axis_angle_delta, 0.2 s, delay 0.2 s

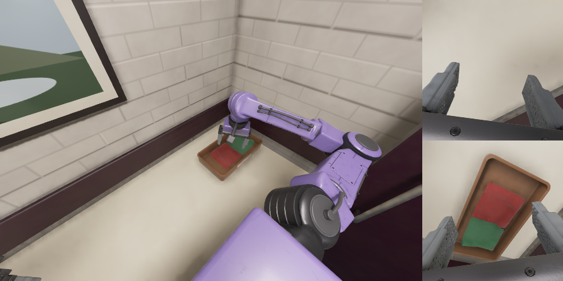R 375 -422 286, 14 -5 -99, 79 61 8, 94. L 431 285 262, 0 0 -100, 70 71 0, 80. Base. Head -43 46. Camera 109 -55 755, 51 -48 -72, -68 -73 0

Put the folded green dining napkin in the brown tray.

right position: -0.1 2.0 0.6; rotation: 0.26 0.15 0.95 4.1; gripper: 9.4
base: 0.0 0.0 0.0
